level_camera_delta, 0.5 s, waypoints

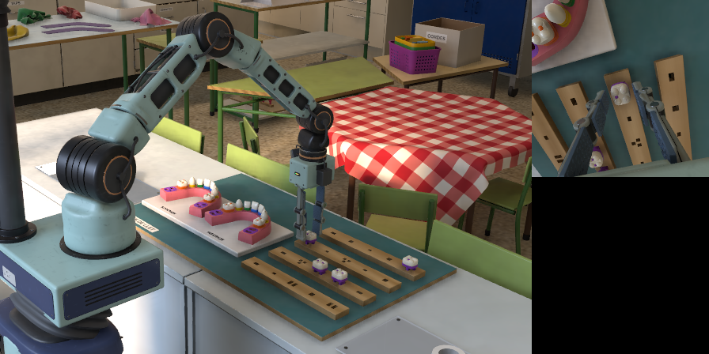R 124 818 1730, 0 100 -1, 75 1 66, 41. Base. Camera 882, 1 37 93, 100 -2 0

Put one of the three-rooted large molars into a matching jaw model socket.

R500504500501500499480 B500500500
